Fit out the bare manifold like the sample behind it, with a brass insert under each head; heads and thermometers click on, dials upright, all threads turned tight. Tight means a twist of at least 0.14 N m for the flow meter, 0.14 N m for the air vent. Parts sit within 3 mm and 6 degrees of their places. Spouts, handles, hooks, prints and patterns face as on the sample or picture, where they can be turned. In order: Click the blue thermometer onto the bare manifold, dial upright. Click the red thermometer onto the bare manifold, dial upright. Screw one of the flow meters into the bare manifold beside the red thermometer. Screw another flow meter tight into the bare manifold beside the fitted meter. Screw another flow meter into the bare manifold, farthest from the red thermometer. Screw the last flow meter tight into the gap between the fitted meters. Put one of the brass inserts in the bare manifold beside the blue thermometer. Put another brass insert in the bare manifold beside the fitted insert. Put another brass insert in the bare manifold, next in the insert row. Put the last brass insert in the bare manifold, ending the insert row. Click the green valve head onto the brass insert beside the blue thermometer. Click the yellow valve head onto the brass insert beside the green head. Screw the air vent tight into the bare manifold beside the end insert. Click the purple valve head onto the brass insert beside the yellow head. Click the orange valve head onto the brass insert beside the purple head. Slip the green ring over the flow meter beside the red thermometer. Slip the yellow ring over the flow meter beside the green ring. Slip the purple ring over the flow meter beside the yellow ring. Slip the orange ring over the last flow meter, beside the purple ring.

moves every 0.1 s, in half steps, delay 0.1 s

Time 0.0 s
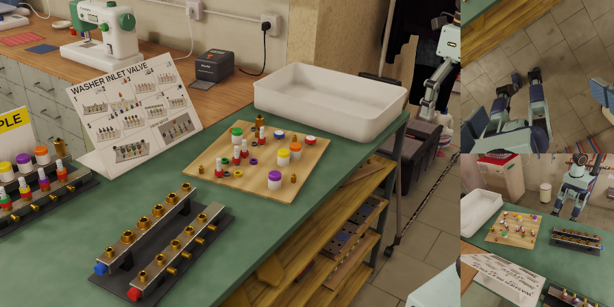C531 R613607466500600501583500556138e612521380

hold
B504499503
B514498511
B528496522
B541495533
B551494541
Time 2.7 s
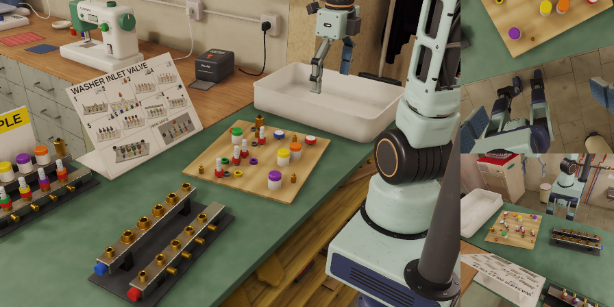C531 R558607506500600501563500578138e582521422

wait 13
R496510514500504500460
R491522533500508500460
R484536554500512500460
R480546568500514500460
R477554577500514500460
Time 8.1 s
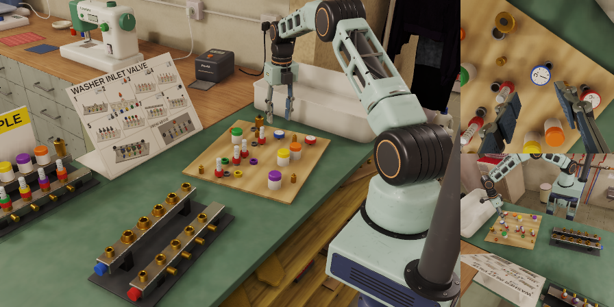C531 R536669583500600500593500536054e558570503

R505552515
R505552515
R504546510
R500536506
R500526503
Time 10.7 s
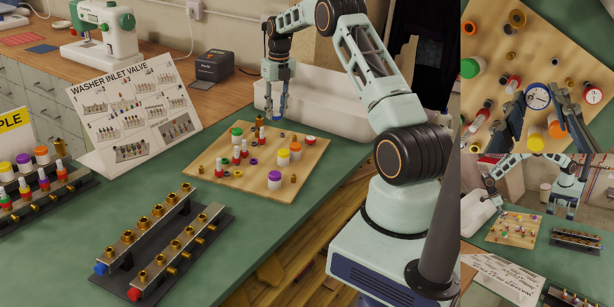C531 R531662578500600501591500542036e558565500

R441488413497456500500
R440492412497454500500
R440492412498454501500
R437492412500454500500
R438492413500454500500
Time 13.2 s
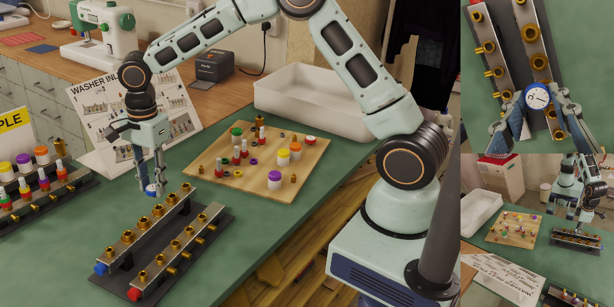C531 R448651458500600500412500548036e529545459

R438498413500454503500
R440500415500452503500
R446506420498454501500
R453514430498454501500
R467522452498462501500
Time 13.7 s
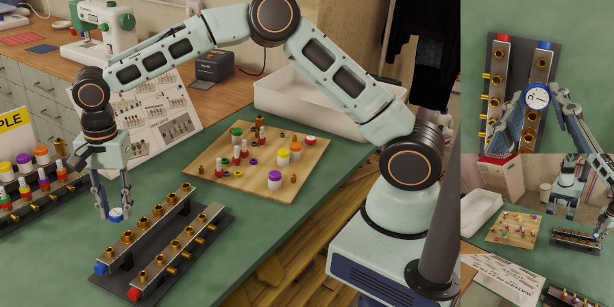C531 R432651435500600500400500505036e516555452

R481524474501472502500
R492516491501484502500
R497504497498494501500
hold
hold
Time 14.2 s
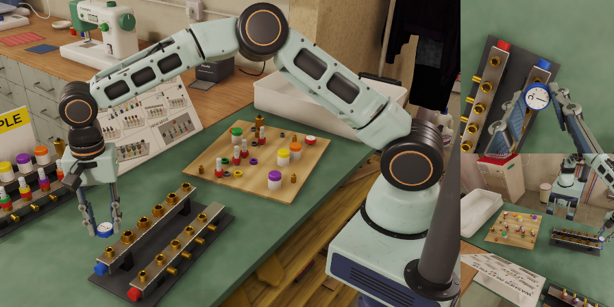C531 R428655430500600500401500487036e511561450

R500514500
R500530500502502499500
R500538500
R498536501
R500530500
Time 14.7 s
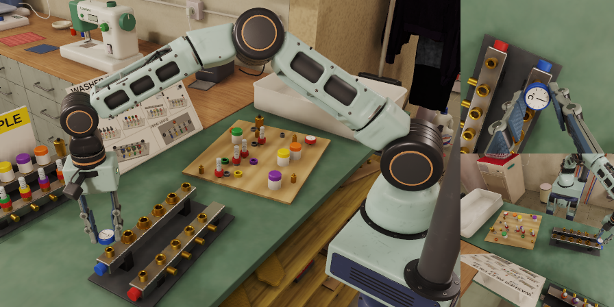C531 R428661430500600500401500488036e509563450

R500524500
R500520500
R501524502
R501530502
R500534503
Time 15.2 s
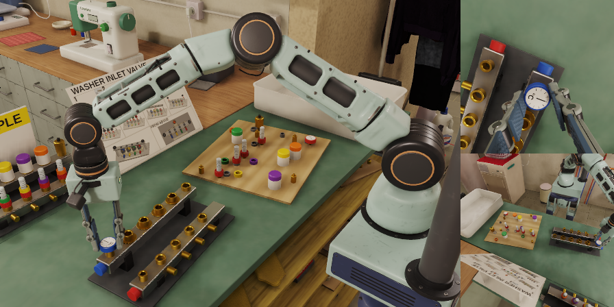C531 R428667430500600500401500487036e508565450

R500538503
R500544503
R500546503
R500534503
R500524503
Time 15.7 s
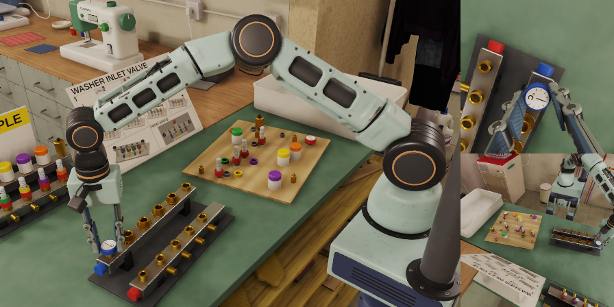C531 R428668430499600500401499488036e507566450

R500512503
R500502503
R500496503
R500494503
hold
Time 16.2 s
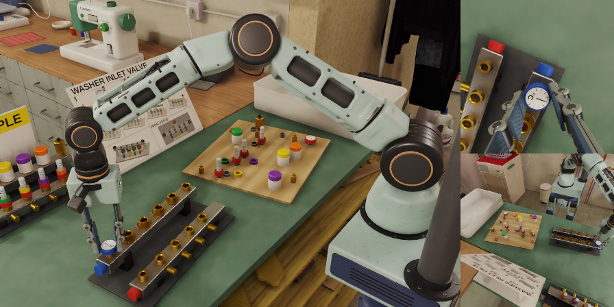C531 R428668430500600500401500487036e508565450

hold
R500500500500500500500
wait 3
R501500502500500500518
hold
hold
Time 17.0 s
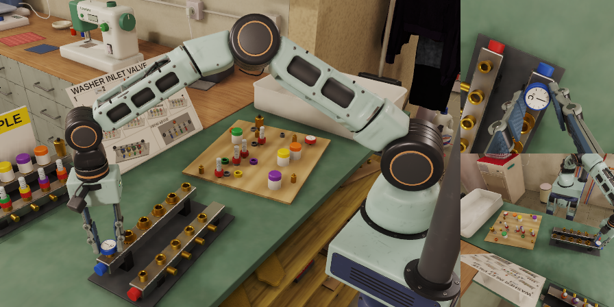C531 R428668430500600500401500487039e508565450

hold
R499492498
R500472500
R507456508500502500500
R522452526500506500500
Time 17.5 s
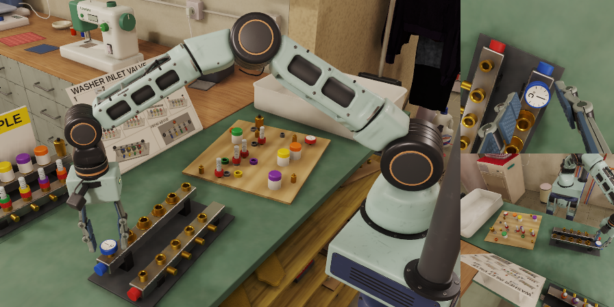C531 R428665430500600500401500487054e508564450

R542460546500510500500
R559476565500514500500
R571488576500516497500
R574496579500516497500
R574500579500516500500
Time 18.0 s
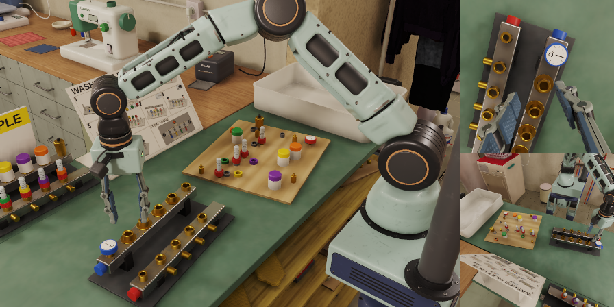C531 R441657444500600500400500498054e520552457

R576502582500516500500
R575502581499518498500
R574504579500518497500
R574504579502516499500
R575502581502516499500
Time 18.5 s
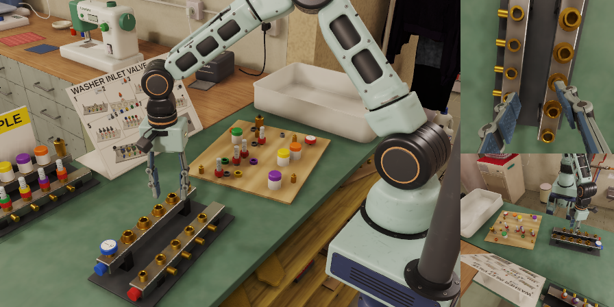C531 R461657465500600500401500514054e537542464

R575502581499516498500
R575502581499516498500
R575502581500518500500
R575502581502518499500
R574504579502516499500
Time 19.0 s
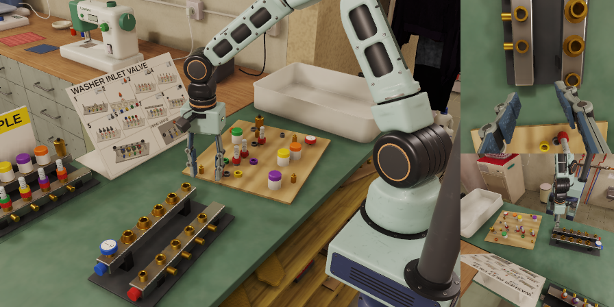C531 R481658488499600500404499529054e551537468

R574504579502516499500
R574502579500516500500
R573502582500518500500
R573502582499518498500
R574502579500516497500
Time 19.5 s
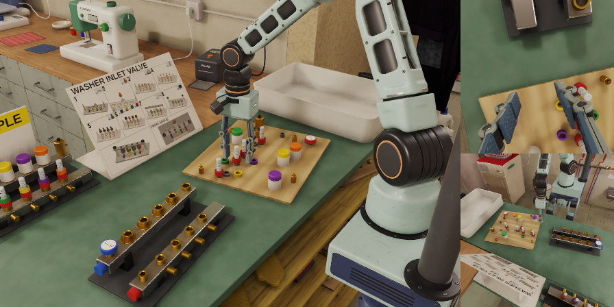C531 R504659512499600500411499546054e563536473

R574504579502516499500
R574504579502516499500
R575504581500518500500
R574502579500518500500
R575502581502516499500
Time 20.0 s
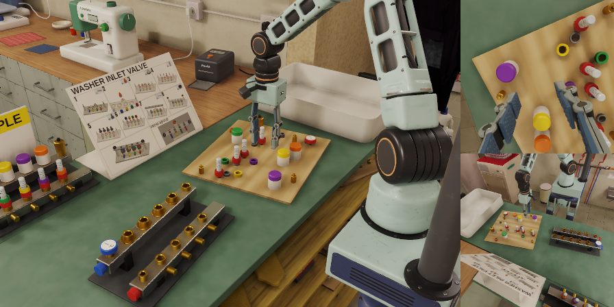C531 R524659534500600499420500559054e571539480

R574504579502516499500e533522532
R572504580502516499500
R572502580501516502500
R573504582501518502500
R574506579502516499500
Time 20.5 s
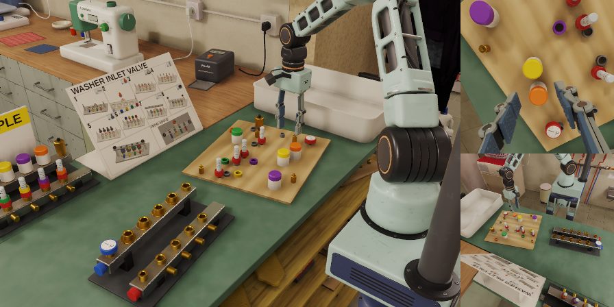C531 R543660554500600500429500570054e578545488

R572510578502516499500
R563518570502516499500
R553524555502516499500
R533528535502514499500
R517524520503510500500
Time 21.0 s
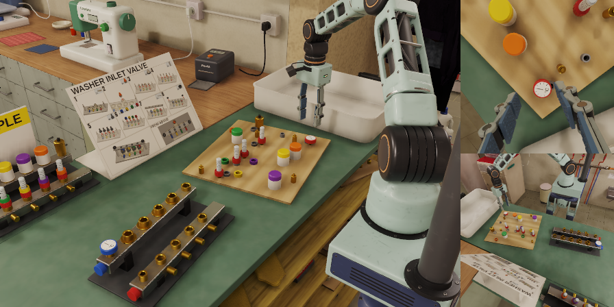C531 R561664573500600499440500580054e584556498

hold
R501502502
R499500498500500500500
hold
hold
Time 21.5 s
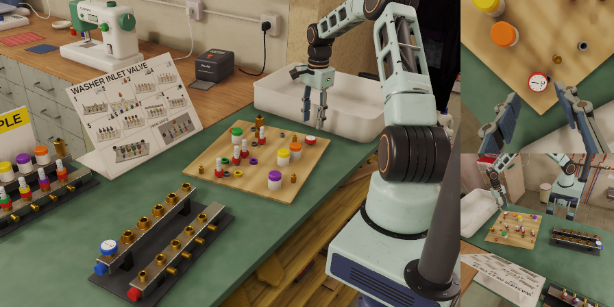C531 R563667576500600500444500583054e584559500

R500518500
R500538500
R498556501
R498564501
R500556500
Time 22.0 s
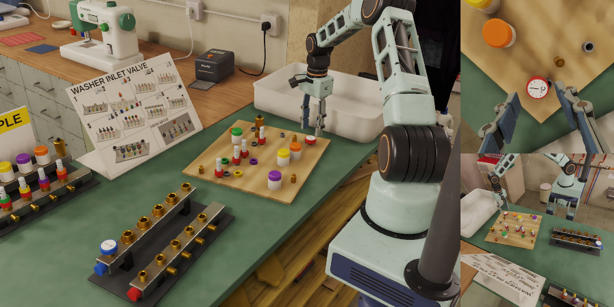C531 R563676576500600500444500583054e584562502

R500536500
R502516499
R500506500
hold
R500500500
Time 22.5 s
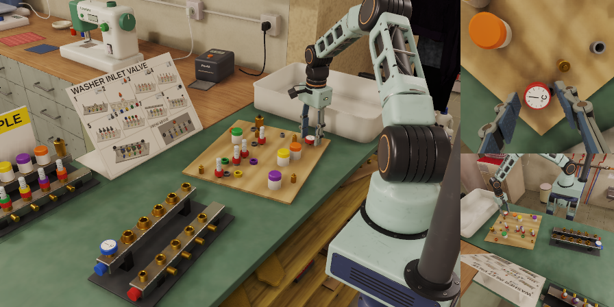C531 R563683576500600500444500583054e584566505

R500498500500500500460
R500498500500500500460
R500500500500500500460
R500500500500500500460
R500500500500500500463
hold
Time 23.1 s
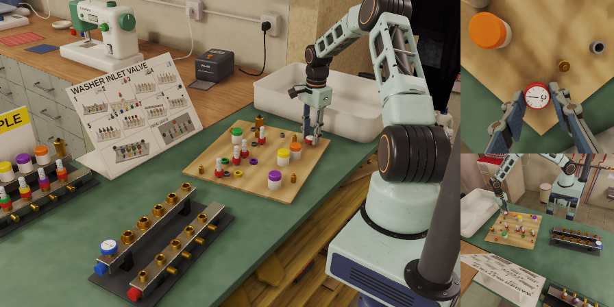C531 R563683576500600500444500583037e584566505

R500498500
R500482500
R499462498
R497440497
R494432490
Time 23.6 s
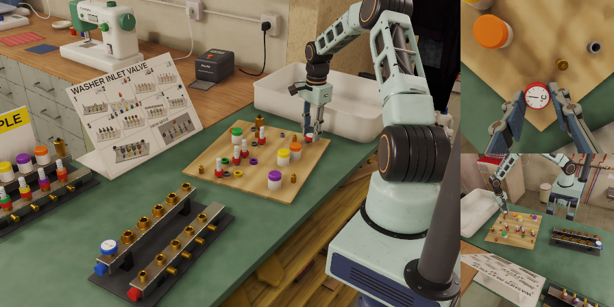C531 R563679576500600500444500583036e584564503

R477442467499508498500
R456458440499520498500
R440474422500530500500
R437484415500534500500
R437490412497536500500
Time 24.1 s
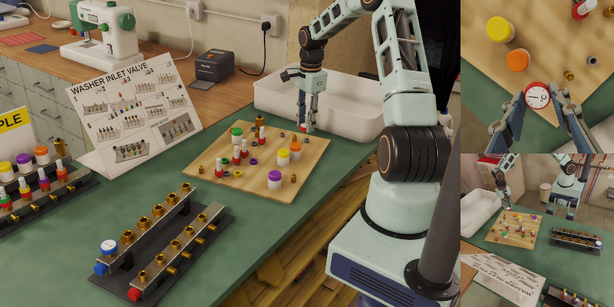C531 R554666564500600501456499590036e580550493

R433492410497538500500
R433494410497538500500
R434494409500536500500
R434494412500536500500
R434492412497538500500
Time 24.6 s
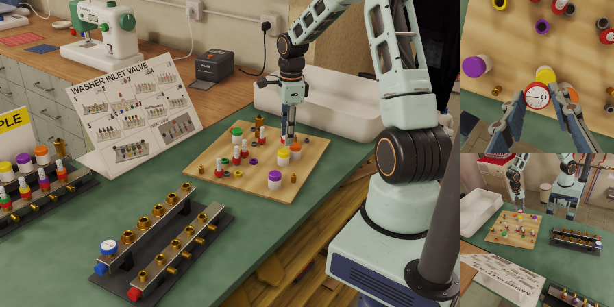C531 R536664540500600501489499599036e569539479

R434494412497538500500
R436494410500538500500
R436494410500538500500
R433494410498538501500
R434494412498538501500
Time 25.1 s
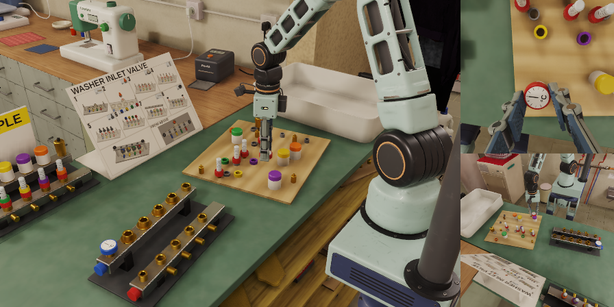C531 R516662513500600501528499596036e559532463

R434494412499536498500
R434494409499536498500
R433494410498538501500
R434494412498538501500
R434494412498538501500
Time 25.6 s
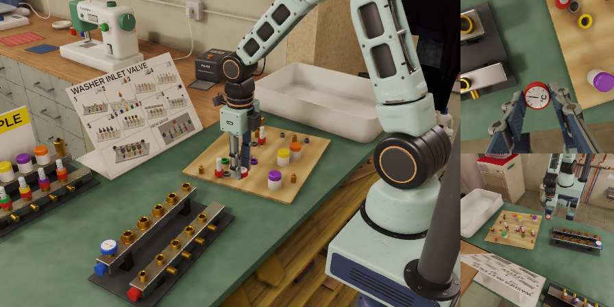C531 R500660491501600501556499583036e553530454

R434494412500538500500
R434494412500538500500
R434494412500538500500
R434494412498538501500
R433494410498538501500
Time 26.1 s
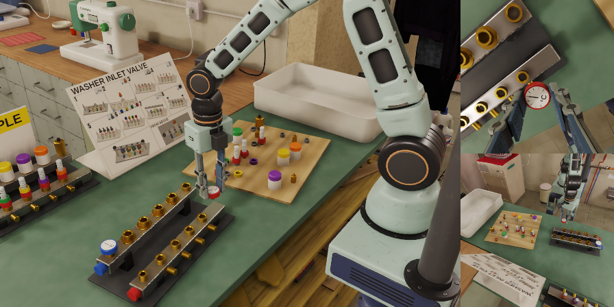C531 R482659466501600501582499558036e544531445

R434494412500538500500
R433494410501538502500
R434496412500538503500e464518470
R433496410500538503500e461522470
R435500413500536500500
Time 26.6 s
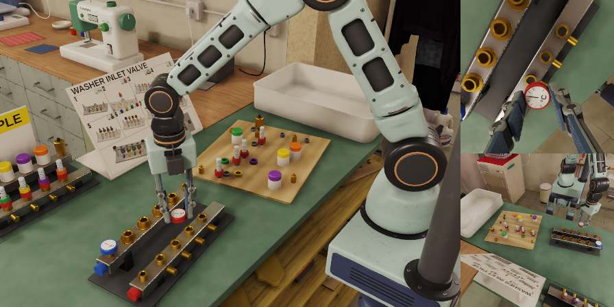C531 R464657441500600501597500525036e534535435

R439506418500536500500
R446514428498538501500
R464522452500532503500
R481526474500522503500
R492516491498512501500
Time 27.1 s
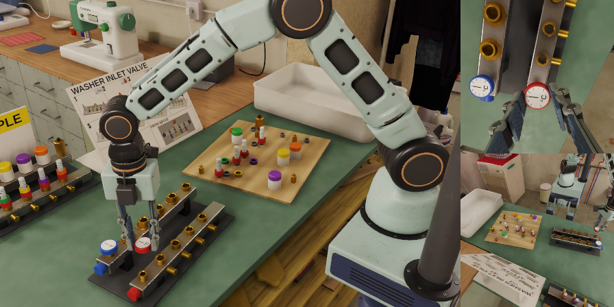C531 R449660421501600500600499492036e523543426

hold
hold
hold
R500518494501502502500
R499536490
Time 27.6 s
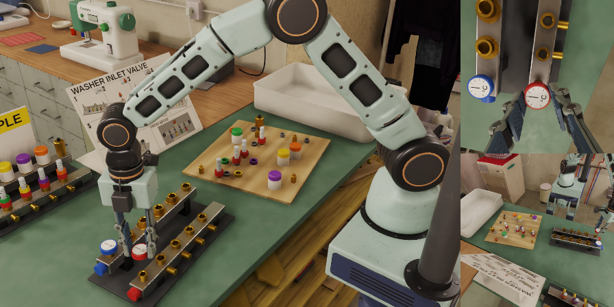C531 R448662420500600500599500487036e521544425

R499542490
R499536496
R500530497
R502528499
R500524500
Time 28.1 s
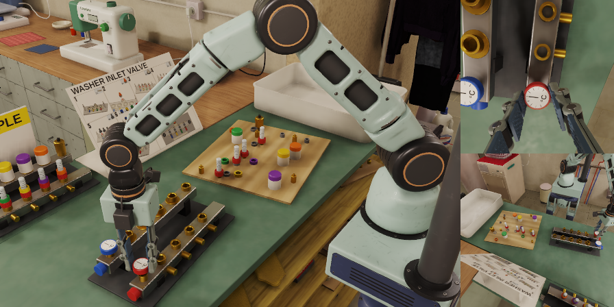C531 R448671418500600500599500486036e517548424

R500528500
R500532500
R500538500
R500534500
R500532500
